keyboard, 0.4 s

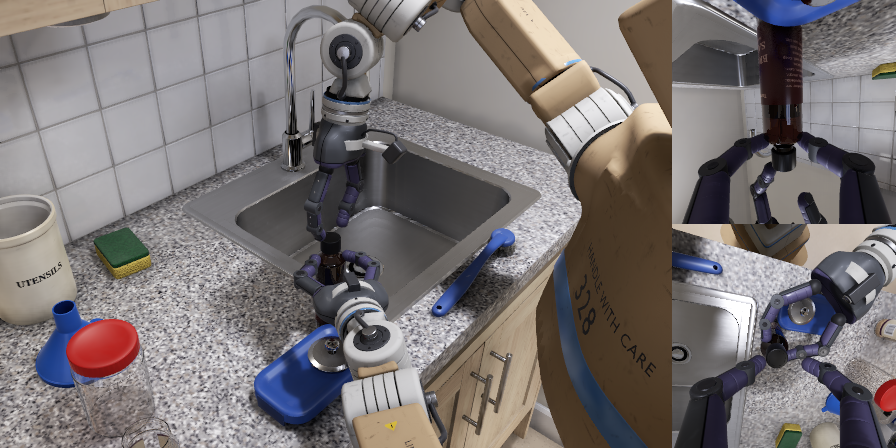R -3 475 690, -10 98 -15, -53 -18 -83, 39, tips 0 -28 146, 0 28 146. L -3 532 685, -22 16 96, -97 0 -22, 29, tips 0 22 144, 0 -24 145. Camera 832, 0 57 82, 100 -1 0

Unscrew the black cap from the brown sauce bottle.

R> s1 i3 e35 l7 L> x15
